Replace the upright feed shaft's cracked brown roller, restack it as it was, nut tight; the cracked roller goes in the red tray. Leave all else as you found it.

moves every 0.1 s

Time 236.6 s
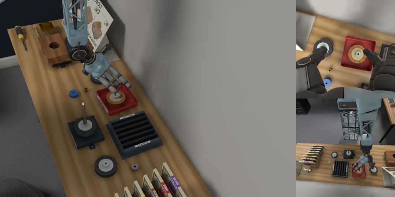C548 R478758521539585536568499427113t500430676i530624657m500567679r470625657e448586469

R484500526501458501500
R484501527501458501500
R484503527501459500500
R486507525501461500500
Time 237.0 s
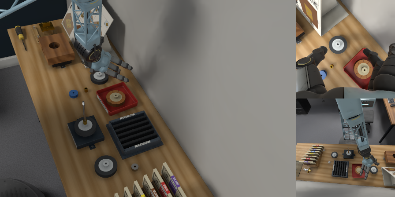C548 R470759533512585551598499479114t500430676i530624657m500567679r470625657e460592453

R488510522500463501500
R492515518500467501500
R497522513501471501500e530567456
R499526507501480501500
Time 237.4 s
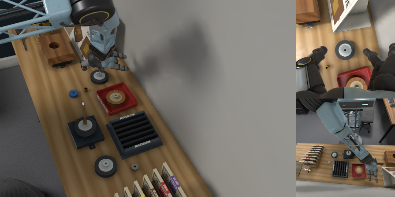C548 R465765540486585550596499528114t500430676i530624657m500567679r470625657e472613436

R500523503501491501500
R499514501
R499506500
hold
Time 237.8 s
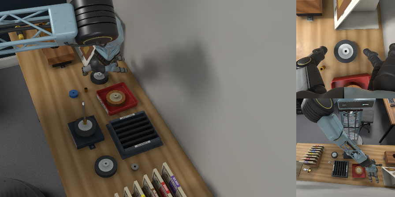C548 R465771541481585550593500536114t500430676i530624657m500567679r470625657e475623433

hold
hold
R500508501t500505500m500498500
R500516501t500506500m500496500
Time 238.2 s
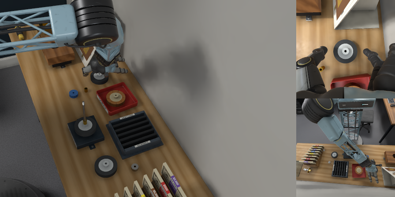C548 R465774541481585550594500535111t500432676i530624657m500566678r470625657e475624433

R500521501
R500519500m500496500
R500513500m500496500
R501507500m500496500
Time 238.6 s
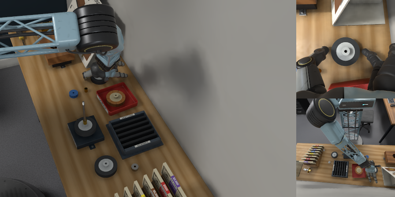C548 R465781542481585550594500535103t500435676i530624657m500562678r470625657e475631434

Rt500502500m500496500
Rt500503500m500496500
R500500500t500504500m500496500
Rt500504500m500496500
Rt500504500m500496500
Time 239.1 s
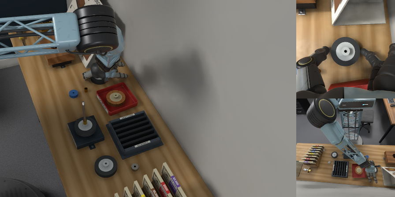C548 R465781541481585550594500535096t500438676i530624657m500557678r470625657e475632434

Rm500496500
Rt500504500m500495500
hold
Rt500504500m500495500
Rt500499500m500500499
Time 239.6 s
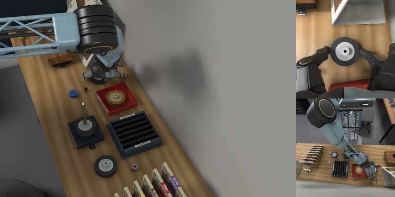C548 R465781541481585550594500535087t500441676i530624657m500552678r470625657e475632434

Rt500504500i500498502m500492499r500499501
Rt500510500i500495504m500483498r500495504
R500498500t500516499i500493506m500476497r500492507
R500491500i500492506m500478497r500492506
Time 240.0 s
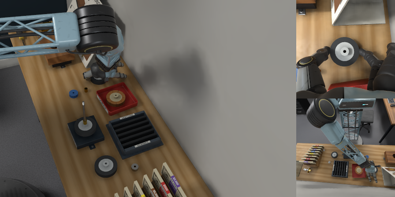C548 R465780541481585550594500535084t500442676i530619661m500549678r470620661e475632434

R500481500500501500500t500518499i500492506m500477497r500492506
R499470499500507500500i500492506r500492506
R498463498500514500500i500492505r500492505
R497461497500519500500i500492505r500492505
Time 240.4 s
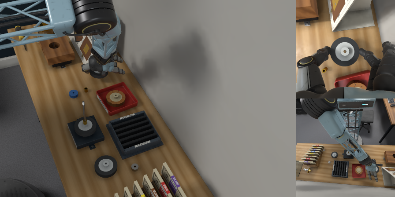C548 R465768541488585552598500522083t500443676i530610668m500550678r470610668e473617437

R496462495500520500500i500492505r500492505
R497463493500521500500i500492505m500476497r500492505
R498461490500523500500i500492504r500492505
R498459486500525500500i500491504r500494503
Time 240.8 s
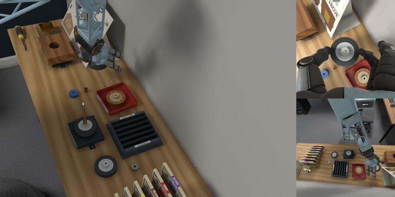C548 R465751538506584553599500489083t500443676i530600673m500550678r470601674e462592447

R497457480500527500500e462442517
R496457474500528500500e459444514
R496461467499529500500i500498502r500497501
R495465462499530501500
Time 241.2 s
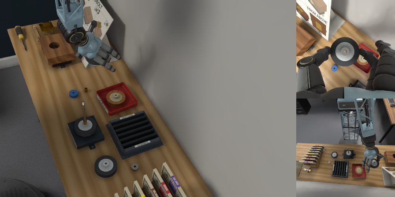C548 R463734526527584546586500449083t500443676i530596676m500550678r470597675e445569453

R495471458499530501500e458460512
R495477454499530500500e461467512
R495484452499530500500e468476510
R495489450499530500500e475483507
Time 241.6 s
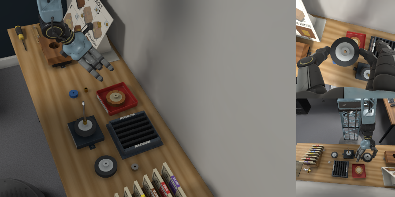C548 R462725509542585533561501421083t500443676i530595677m500550678r470596676e431554456

R496493449499530500500e480487506
R496495449499530500500
R495497450499530500500
R496497449499531500500
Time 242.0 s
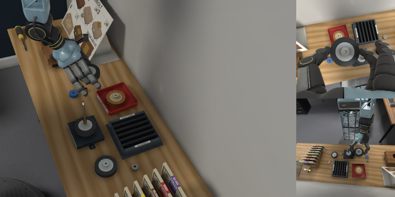C548 R459722484553585509516501401083t500443676i530595677m500550678r470596676e425549457

R496497449499531500500
R496498449499530501500
R496502454499528501500
R497508460499525501500
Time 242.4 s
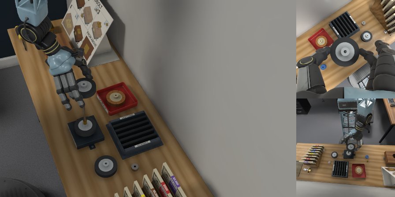C548 R458721463551585487474501403083t500443676i530595677m500550678r470596676e423547456

R498513472499520500500
R499516486500514500500
R500514495500507500500
R500507499
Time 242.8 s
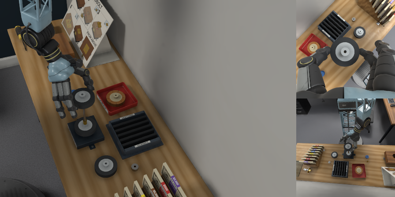C548 R457727457549585478458501409083t500443676i530595677m500550678r470596676e427552458

R500501500499500501500
hold
hold
R500501500
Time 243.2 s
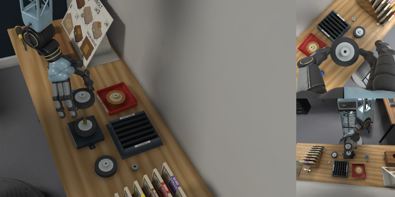C548 R457727457548585477458500409083t500443676i530595677m500550678r470596676e427553459

R500502500
R501503499
R501504499
R500505499
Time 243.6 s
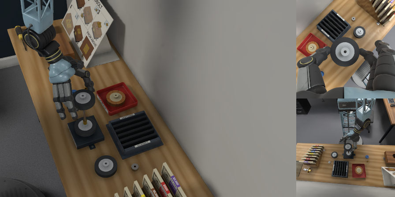C548 R457728457548585477458500409083t500443676i530595677m500550678r470596676e428554459

R499506500
R500506500
hold
hold
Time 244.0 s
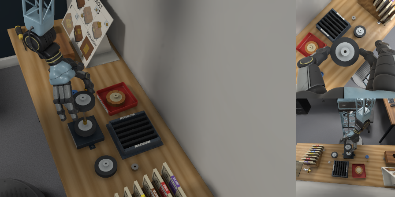C548 R457730457548585477458500409083t500443676i530595677m500550678r470596676e430556460

hold
hold
R500508500
R500516500
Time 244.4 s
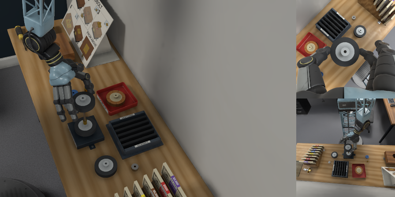C548 R457732457548585477458500409083t500443676i530595677m500550678r470596676e431557460

R500524500
R500527501
R500530501501500499500
R500530500
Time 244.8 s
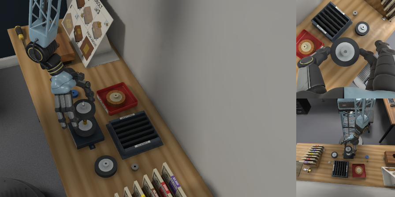C548 R457743457548585477458500409083t500444676i530595677m500550678r470596676e439569465

R500530500
R500529501
R500525501
R501519500
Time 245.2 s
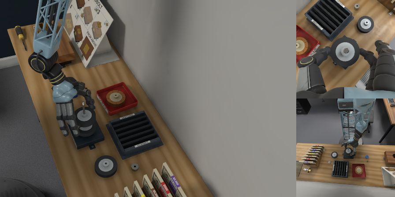C548 R457755457548585477458500409083t500444676i530595677m500551678r470596676e446582468

R500510500
R500504500
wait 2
Rt500512499m500480498r500499500
R501501500t500504500m500493500
Rt500499500m500500501r500501500
